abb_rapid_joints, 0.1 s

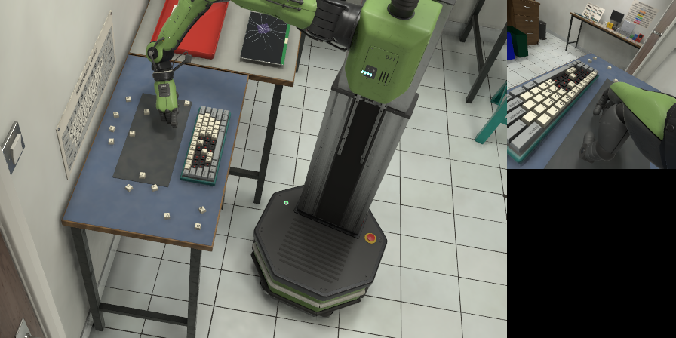R joints -62 80 67 48 65, 202 -542 33, -8 20 -98, 91 42 2, 21, tips 17 22 107, 17 72 108, 7 43 74, -10 40 66. Torso joints 764. Base. Camera 1380 77 1517, -59 -17 -79, -40 91 10
MoveAbsJ [-62.4,80.3,67.4,47.5,65.4], vmax, fine, tool0;
g_MoveTo 20.5;
Set_thumb [16.8,22.1,106.8];
Set_index [16.9,71.8,107.5];
Set_middle [6.6,43.4,74.0];
Set_ring [-9.8,40.5,65.9];
Set_torso [763.8];
Set_base [0.0,0.0,0.0];

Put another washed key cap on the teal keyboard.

MoveAbsJ [-62.5,76.4,60.2,51.6,60.9], vmax, fine, tool0;
Set_thumb [16.7,22.0,106.7];
Set_index [16.6,72.4,107.8];
Set_middle [6.6,43.3,73.6];
Set_ring [-9.8,41.0,65.5];
